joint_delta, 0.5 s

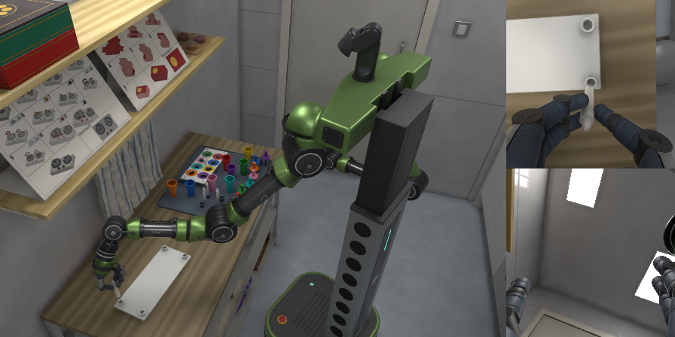R joints 0 -44 132 1 40 -2, 304 -220 1235, 20 0 98, -98 1 20, 126, tips 0 -75 146, 12 74 147, -12 74 147. L joints 47 38 63 -29 -74 -130, 485 729 897, 0 -3 -100, -10 100 -3, 4, tips 0 11 146, 12 -11 147, -12 -10 147. Torso joints 630. Base. Camera -424 1103 2122, 48 -61 -63, -78 -63 1

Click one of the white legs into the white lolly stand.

R500500500501500500500t500500500i500500500m500500500 L508517454492526519497t500499500i500501500m500501500 B500500500
